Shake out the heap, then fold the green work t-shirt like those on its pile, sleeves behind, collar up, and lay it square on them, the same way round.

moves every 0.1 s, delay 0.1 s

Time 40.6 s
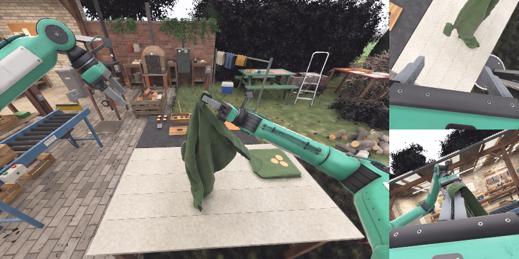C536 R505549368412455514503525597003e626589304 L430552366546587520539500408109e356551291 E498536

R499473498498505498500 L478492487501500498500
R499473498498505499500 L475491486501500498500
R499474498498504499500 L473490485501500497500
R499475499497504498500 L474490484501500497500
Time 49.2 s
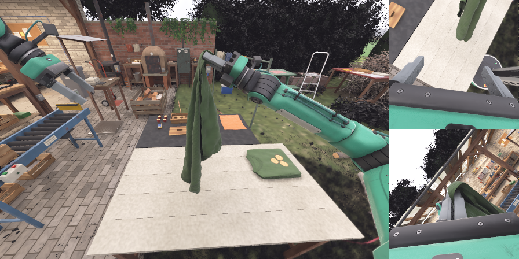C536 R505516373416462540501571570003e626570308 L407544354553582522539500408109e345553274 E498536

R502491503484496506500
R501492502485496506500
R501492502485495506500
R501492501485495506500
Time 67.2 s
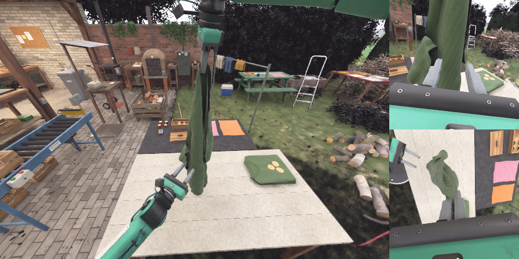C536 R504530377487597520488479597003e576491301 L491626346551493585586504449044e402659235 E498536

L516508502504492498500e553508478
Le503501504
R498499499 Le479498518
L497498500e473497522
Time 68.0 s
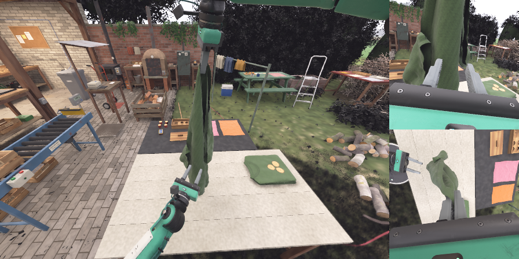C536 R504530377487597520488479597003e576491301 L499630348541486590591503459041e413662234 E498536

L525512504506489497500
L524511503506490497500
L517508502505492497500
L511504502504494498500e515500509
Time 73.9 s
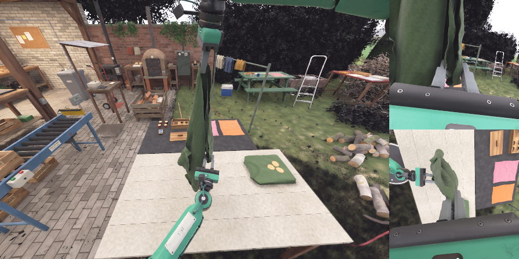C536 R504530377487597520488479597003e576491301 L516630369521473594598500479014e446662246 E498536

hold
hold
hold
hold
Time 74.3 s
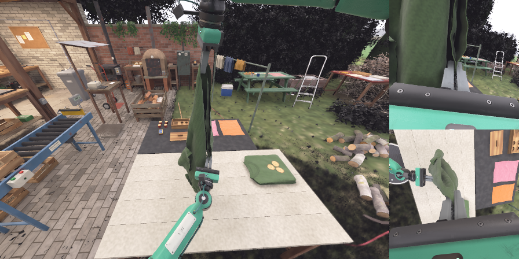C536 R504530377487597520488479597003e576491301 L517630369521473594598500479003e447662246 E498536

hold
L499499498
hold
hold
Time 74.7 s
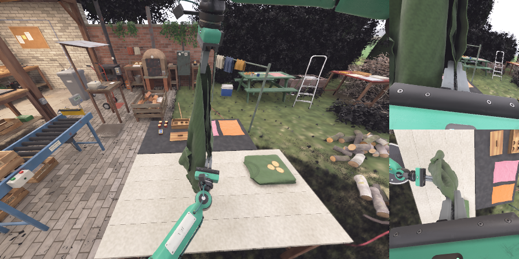C536 R504530377487597520488479597003e576491301 L517630369521473594598500479003e447662246 E498536

hold
hold
hold
hold
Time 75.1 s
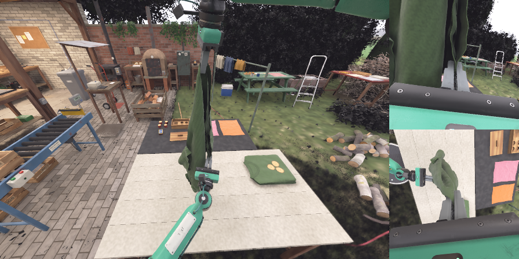C536 R504530377487597520488479597003e576491301 L517630369521473594598500479003e447662246 E498536

hold
hold
hold
hold
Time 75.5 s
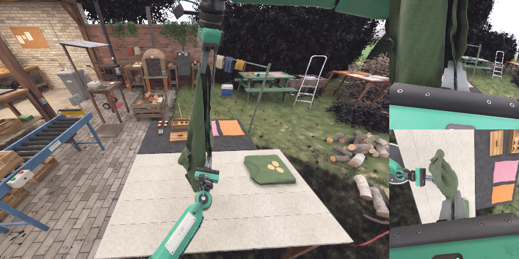C536 R504530377487597520488479597003e576491301 L517630369521473594598500479003e447662246 E498536

hold
hold
hold
hold
hold
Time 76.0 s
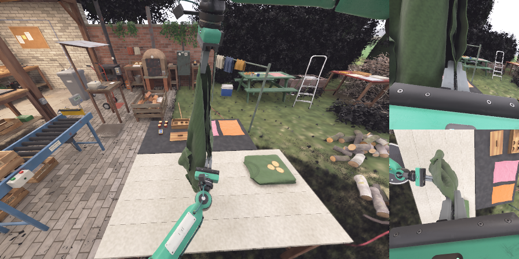C536 R504530377487597520488479597003e576491301 L517630369521473594598500479003e447662246 E498536

hold
R501499501499502500500 L497496495497501501500
R503501505499504500500 L494493490494502502500
R504502507499505500500 L492489487492502502500e506501483
R505502507499506500500 L492487485491503502500e486502499
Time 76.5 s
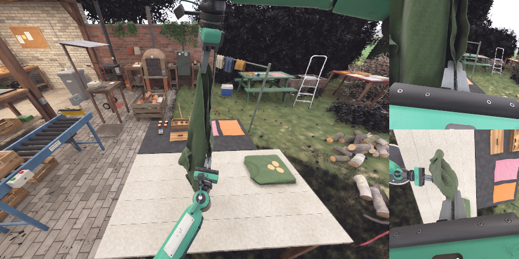C536 R504530378488597519491480598003e575492302 L516629367523478595597501477003e450662241 E498536

R505502509499507501500 L491487484489504503500
R506504512498507500500 L489485483487504504500
R507504514498508500500 L489484480486505504500
R507504514499509500500 L490484478485505504500
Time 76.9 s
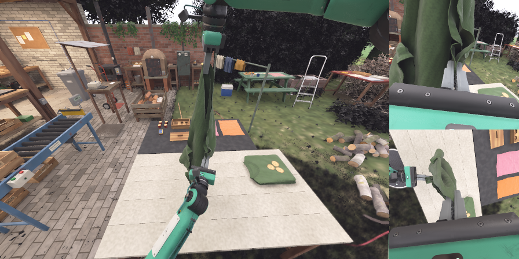C536 R507532383489598518501482598003e573494304 L512623361528495596596501472003e439663244 E498536

R508503512499509500500 L490483478485505504500
R509503511498508500500e496514514 L489481477485505504500e484494527
R510504512498508501500 L488478477485505505500
R510505513498509501500 L487474479485504505500
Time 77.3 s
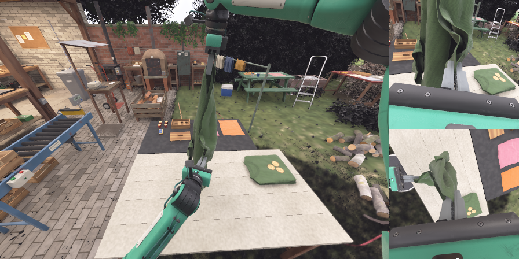C536 R511534389491598516514485598003e572498308 L507616351534518592594500465003e430661253 E498536

R510504511498510500500 L485470480486504506500
R509504510498510500500 L484467480486504506500
R509504509498510500500 L483464479485503506500
R509504509498510500500 L483463479485503506500e528474551
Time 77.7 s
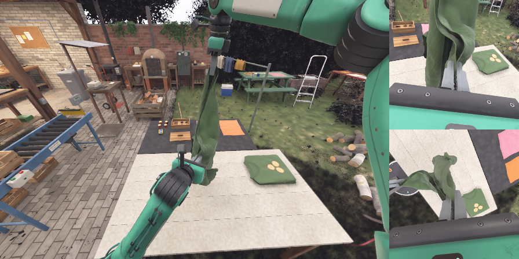C536 R516537395492599514528489595003e570501311 L500604342538541583591501458003e433657267 E498536

R509503509499509500500 L487464481487504505500e512465558
R506502506499506500500 L493472487492503503500e461449571
R503501502499504500500 L492483492494501502500e436444565
R500500501500503500500 L489488495494500502500e454454543
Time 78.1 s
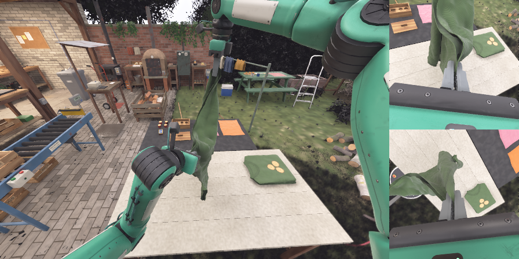C536 R519539400494599512540491591003e567504314 L495591334537557573588502453003e431641293 E498536

R500499500500502500500 L493487494495500501500e469461530
R504499499500503500500 L497486493496501501500e470459526
R505500500499503500500 L497487493496501502500e472462522
R506501502499504500500 L495482492494501502500e473451523
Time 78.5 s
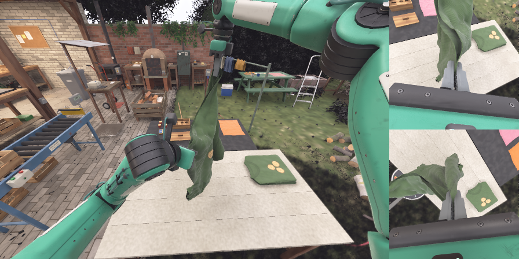C536 R521539401495599511543492590003e568504314 L492586331536564568588501453003e416622309 E498536

R506503505499507500500 L491472490491502504500e470431527
R507504505498509500500 L487463488488502506500e472420525
R508504504498510500500 L487458487487502506500e477420517
R509503502498510500500 L488455486487502506500e480424509
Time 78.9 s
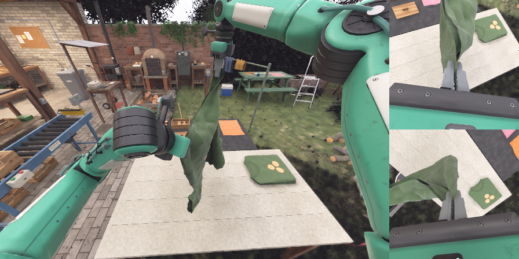C536 R523541403495599509552495585003e566506316 L488575328532575559587501452003e404593320 E498536

R509503501498510500500e493509506 L489454486488502507500e480424502
R509503501498510500500e491509507 L490456488488501507500e481429495
R508503501498509500500e491510507 L491461489489501506500e483439490
R506502501499508500500e491510507 L492468491491501505500e486452488
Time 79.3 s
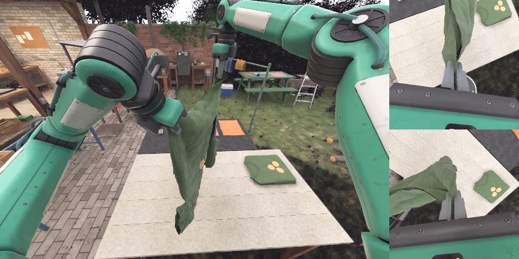C536 R527543405497600506564497577003e564509317 L482556323524587543587501450003e396559322 E498536

R504501501499506500500e492509506 L494476494493501504500e488464488
R503501500e493507505 L496484495496501502500e491477491
R502501498500501500500e494506504 L498492497e495490496
R501499497500501500500e495506503
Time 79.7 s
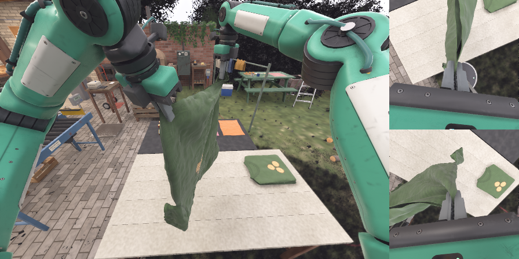C536 R529544406497600505571499571003e563510318 L480545320519592533586500450003e391542317 E498536

Re494505504 L501499498500500500500
L501499498
hold
hold
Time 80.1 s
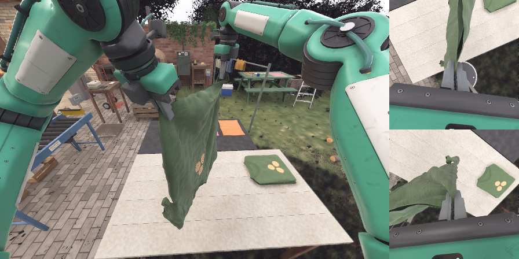C536 R529544406497600504571499570003e563510318 L479545320519592533586500450003e391541316 E498536

hold
R500500497 L501499497
hold
hold
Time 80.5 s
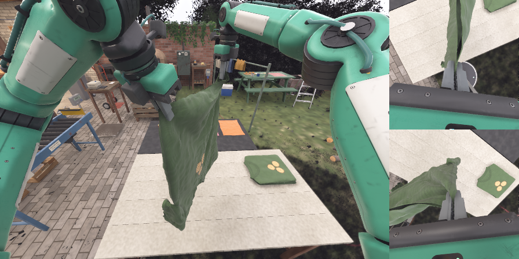C536 R529544406497600504571499570003e564510318 L480545320519592533587500450003e391541316 E498536

R501499497
hold
hold
hold
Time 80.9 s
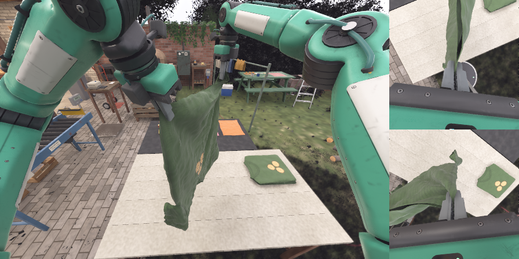C536 R529544406497600505571499570003e564510318 L480545320519592533586500450003e391541317 E498536

hold
hold
hold
hold
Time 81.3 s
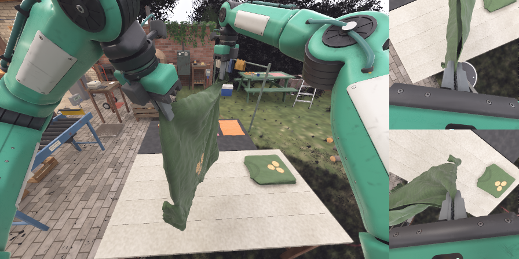C536 R529544406497600504571499570003e564510318 L480545320519592533586500450003e391541317 E498536

hold
hold
hold
hold
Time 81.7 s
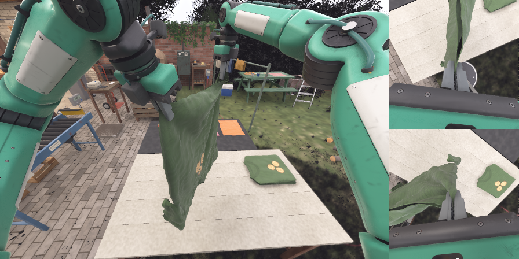C536 R529544406497600504571499570003e564510318 L480545320519592533586500450003e391541317 E498536

hold
hold
hold
hold
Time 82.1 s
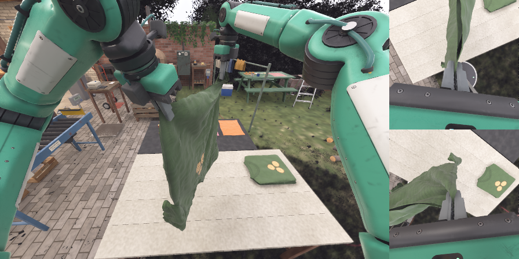C536 R529544406497600504571499570003e564510318 L480545320519592533586500450003e391541317 E498536

hold
hold
hold
hold
hold
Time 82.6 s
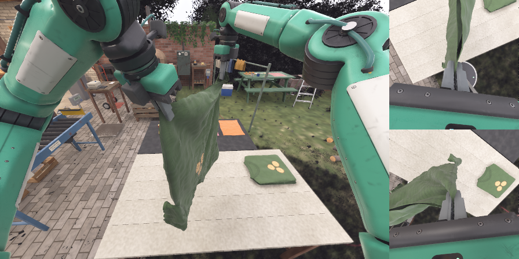C536 R529544406497600504571499570003e564510318 L480545320519592533586500450003e391541317 E498536

hold
hold
hold
hold
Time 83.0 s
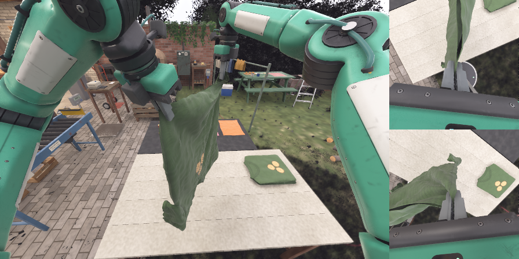C536 R529544406497600504571499570003e564510318 L480545320519592533586500450003e391541317 E498536

hold
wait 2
R500483498 L498482493e494481491
R500468498 L495468489e489464482
R499475495 L495475490e492474486
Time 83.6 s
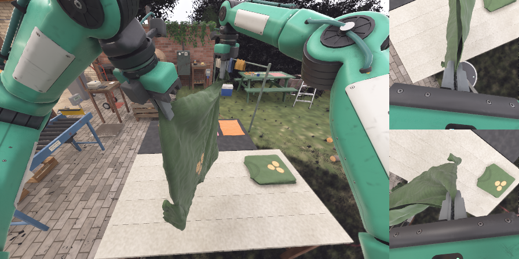C536 R529541406497600504571499570003e561510318 L479542319519593533586500450003e390537315 E498536

R499496495 L498495494e495493494
R502526498 L501525499e485500491
R503551500e535509505 L502549501e480511492
R503561499e535515507 L502559500e484525500
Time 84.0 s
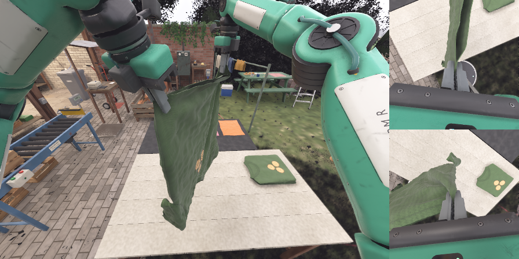C536 R529540407497600505571499570003e561510319 L478541318519592533587500450003e386529310 E498536

R502551499e522515506 L502551499
R501525498e508510504 L501526498
R499494496e496503502 L499496496
R499463495e481495499 L499464495
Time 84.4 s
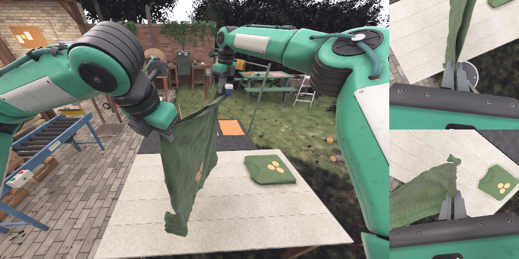C536 R529561406497600504571499570003e572515319 L478561317519593533587500450003e380538309 E498536

R500443495e468494500 L499443496
R500437497e455500503 L500437497
R500454498e458506505 L501454499
R500482499e475507504 L500481501
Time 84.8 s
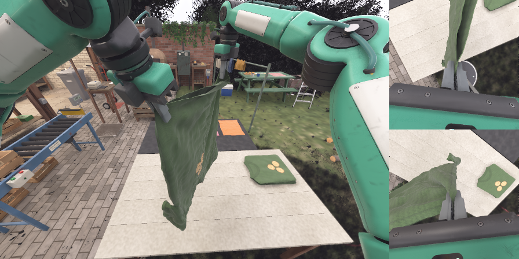C536 R529540406497600505571499570003e562511319 L478541317519592533587500450003e384527308 E498536

R501515500e504505503 L500513502e493500495
R502543499e528505502 L501542500e486509495
R503557497e534509503 L502556498e487523502
R502557497e526512505 L502557497e491530506
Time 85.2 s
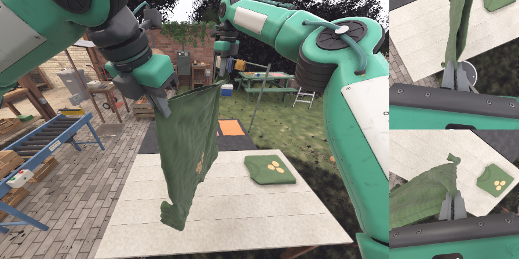C536 R529544406498600504571499570003e564512319 L478545318519592533587500450003e382526306 E498536

R501536497e512511505 L501537497
R500510497e501507503 L500510497
R499481497e490500501 L499482497
R499464497e481497501 L499464497
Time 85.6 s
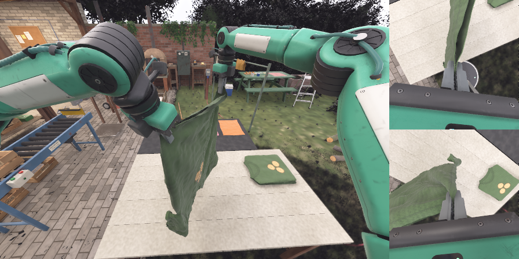C536 R529560406497600504571499570003e572514319 L478561317519593533587500450003e379534307 E498536

R500471496e483499502 L500472497
R501489497e489503503 L501489498
hold
hold
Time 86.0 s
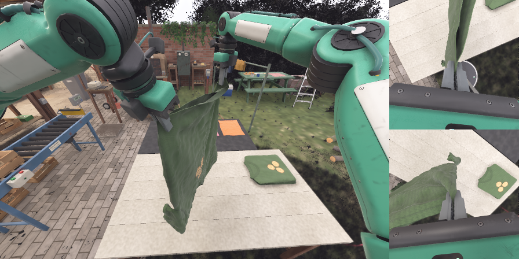C536 R529550406497600505571499570003e569512320 L478551318519592533587500450003e381529307 E498536

hold
L500499497
hold
hold
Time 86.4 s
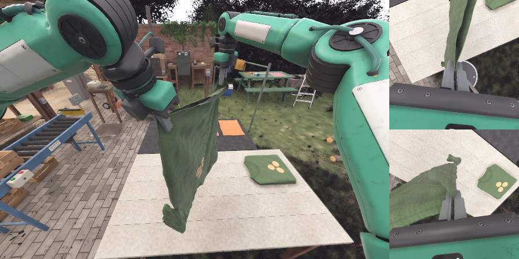C536 R529551406497600504571499570003e568512319 L478551317519593533587500450003e381529306 E498536

hold
R501499498 L501499498
hold
hold
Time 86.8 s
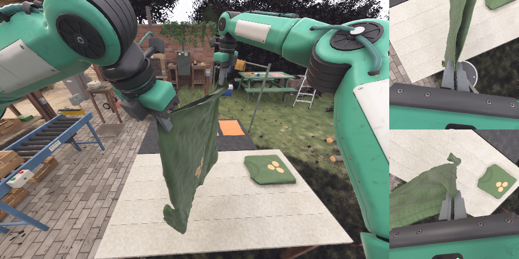C536 R529550406497600504571499570003e568512319 L478551317519592533587500450003e381529306 E498536

hold
hold
hold
hold
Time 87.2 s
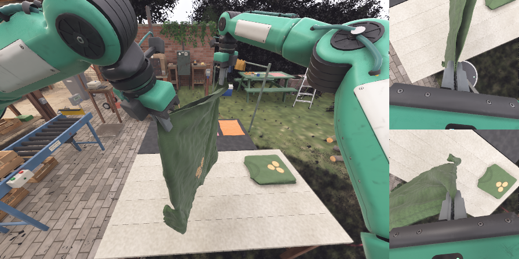C536 R529550406497600504571499570003e568512319 L478551317519593533587500450003e381529306 E498536

R500499498 E501504
E503522
L500499498 E506548
E508567
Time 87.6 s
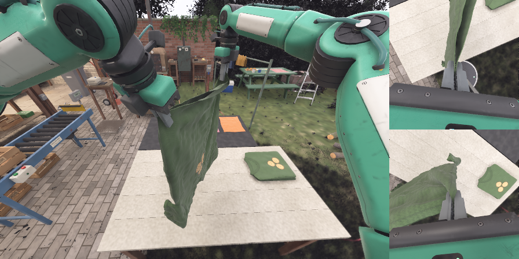C539 R530549406497600504572499570003e569511319 L479550318519593533586500449003e381528307 E498539

E508565
E506544
hold
hold
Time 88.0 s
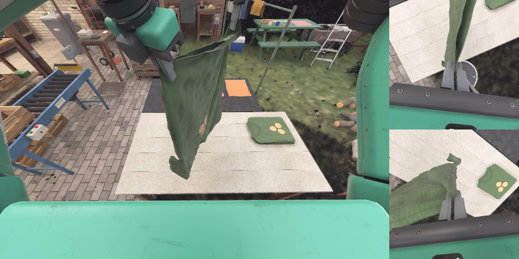C553 R536544407497600505574499567003e572506319 L482545320520593532585500447003e384523313 E500553

hold
hold
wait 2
R495500498501500501500 L498500497500499501500
R488501499502500501500 L496501497499498501500
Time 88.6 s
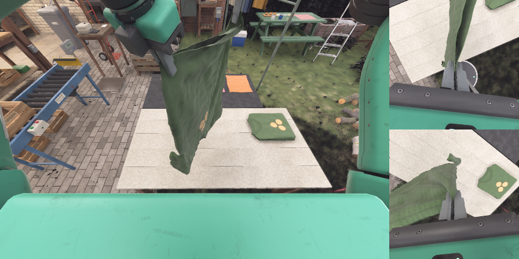C554 R536544407497600505574499567003e572506319 L482545321521593532584500446003e384522314 E500554

R480502500503499501500 L493502496499496501500
R474503500504499501500 L490502495498495501500
R472504500505499501500 L489502494498495501500
R472504500505499502500e485502503 L489503495498495501500
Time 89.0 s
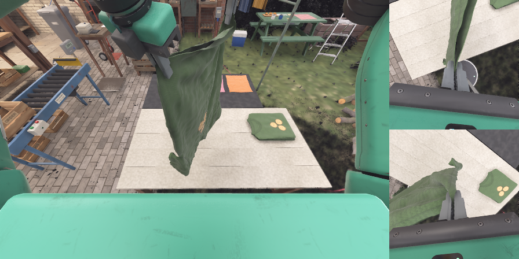C554 R528545408495600508573498568003e569506319 L479546320517593531587500451003e382522313 E500554

R473504501504499502500e483503503 L490503495498495501500
R473503501504499502500e483504504 L490503494498495501500
R473503501505498502500 L490503495498495501500
R473504501505498502500 L491503495498495501500
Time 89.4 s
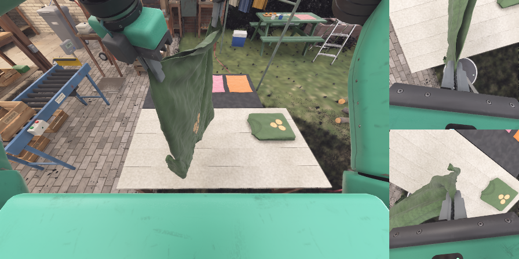C554 R516547409493599515572495569003e564506320 L474548318514595529591500458003e380523311 E500554

R473504500505499501500 L491503495498494501500
R474503501504499501500 L490503495498494501500
R473503501504499502500 L490503494498495501500
R474504501505499502500e481505502 L491503495498495501500
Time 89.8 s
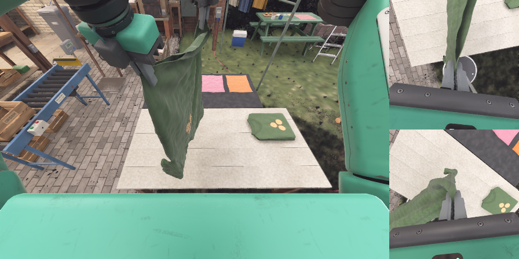C554 R504549411491597521571492570003e559507320 L470550317510596528594500466003e376523309 E500554

R476503500505499501500e482504501 L492502495498495501500
R480501499504499501500e485506503 L493502495499496501500
R486501499e486506502 L496501496499497501500
R492501499502500501500 L498501497499498501500
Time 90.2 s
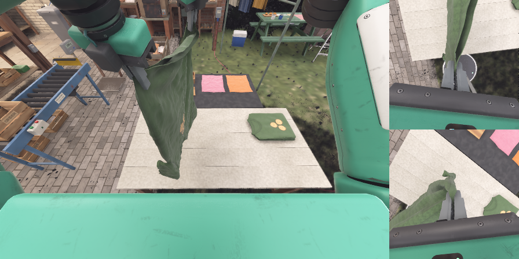C554 R493551412489596527570488571003e553507321 L466551315507596526596500472003e374524307 E500554

R497499499
L502499498500499500500
R502499498
hold
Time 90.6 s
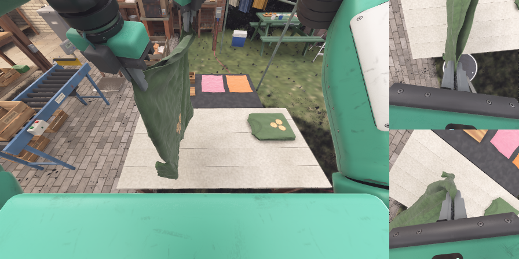C554 R490551412488595528570488571003e551508320 L465551315506597525597500475003e374524307 E500554

hold
hold
R502499499 L502499499
L502499500
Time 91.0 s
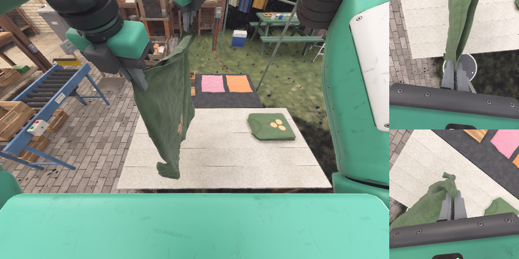C554 R490551412488595528570488571003e551508321 L465551315506597525597500475003e373524307 E500554

R502499499
hold
R502499498 L502499498
hold
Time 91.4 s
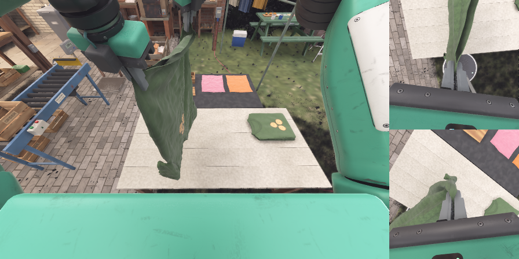C554 R490551412488595528570488571003e551508321 L465551315506597525597500475003e374524307 E500554

hold
hold
B501502502
B506510508
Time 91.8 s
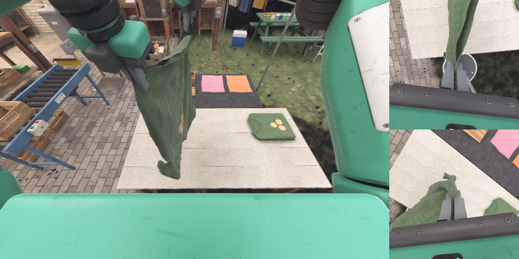C554 R490552412488595528570488571003e551508321 L465551315506597525597500475003e374524307 E500554

B513522517
B520533525
B525542532
B528549538
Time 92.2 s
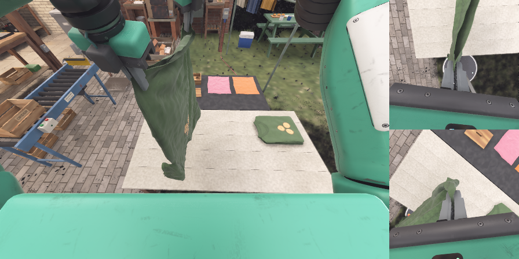C554 R489551413487595528570488571003e547509323 L464551316505597525597502475003e370524309 E500554

B529552541
B530552540
B528549538
B524543534
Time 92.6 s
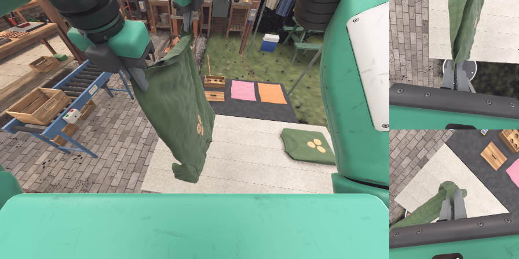C554 R490552412488595528570488571003e552508319 L465552315507597525597500475003e375524306 E500554

B520535528
B515524519
B507512510
hold
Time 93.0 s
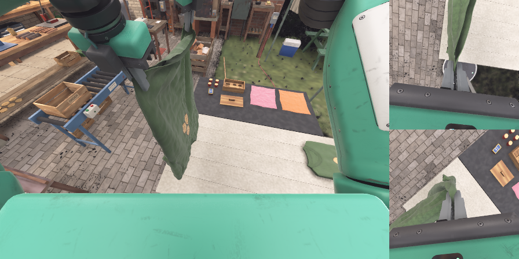C554 R491552412489595528570488571003e554507320 L466552315507597525597500475003e377523306 E500554

hold
hold
hold
hold
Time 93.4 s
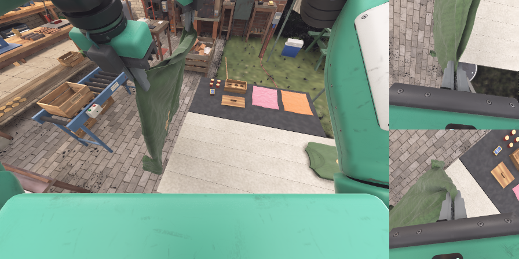C554 R491551412487595528570488570003e551507321 L465551315506597525597501475003e373523308 E500554

hold
hold
hold
hold
